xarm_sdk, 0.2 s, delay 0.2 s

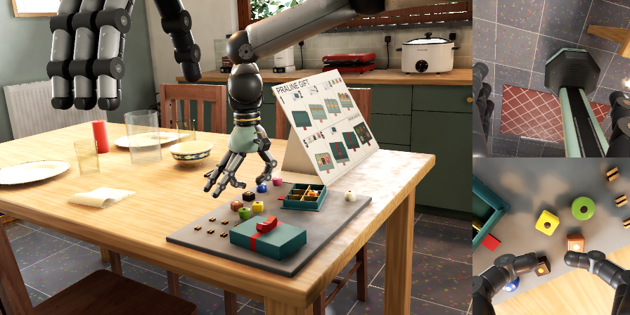R 606 -336 66, 0 2 -100, 58 81 1, 25, tips 0 -22 129, 23 102 130, 0 21 131, -23 102 130. L 424 237 387, 0 0 -100, 0 -100 0, 126, tips 0 76 145, 23 -74 147, 0 -74 147, -23 -74 147. Base. Camera 172 562 424, 44 -85 -28, -89 -44 -7
right.set_servo_cartesian([606.0, -335.7, 66.2, 179.4, -0.7, 144.6])
right.set_gripper_position(171)
right.move_thumb(0.0, -22.5, 129.3)
right.move_index(23.0, 102.0, 129.8)
right.move_middle(0.0, 20.6, 131.2)
right.move_ring(-23.0, 102.2, 129.5)
left.set_servo_cartesian([424.4, 237.4, 387.5, -180.0, 0.1, 0.1])
left.set_gripper_position(850)
left.move_thumb(0.0, 75.7, 144.9)
left.move_index(23.0, -74.1, 146.5)
left.move_middle(0.0, -74.1, 146.5)
left.move_ring(-23.0, -74.1, 146.5)
base.move(0.0, 0.0, 0.0)

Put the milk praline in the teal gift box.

right.set_servo_cartesian([637.9, -313.4, 51.5, 179.2, -0.1, 141.6])
right.move_thumb(0.0, -22.4, 129.4)
right.move_index(23.0, 102.5, 129.3)
right.move_middle(0.0, 21.3, 131.1)
right.move_ring(-23.0, 102.2, 129.6)
left.set_servo_cartesian([423.6, 237.6, 387.8, -180.0, 0.1, 0.1])
base.move(-0.1, 0.1, 0.0)
